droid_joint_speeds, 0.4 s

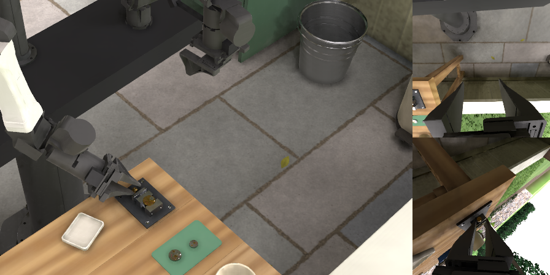R joints 28 25 143 -47 88 50, 425 -61 23, 74 44 -51, 3 74 67, 20. L joints 10 9 107 63 91 12, 326 245 122, 2 1 -100, -3 100 1, 75. Camera 1106 -651 1195, -43 51 -75, 73 68 5

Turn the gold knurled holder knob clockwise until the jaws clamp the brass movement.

[0.51, -0.07, -0.83, 1.73, 1.18, -0.60, 0.74, 0.00, 0.00, 0.00, 0.00, 0.00, 0.00, 0.00]
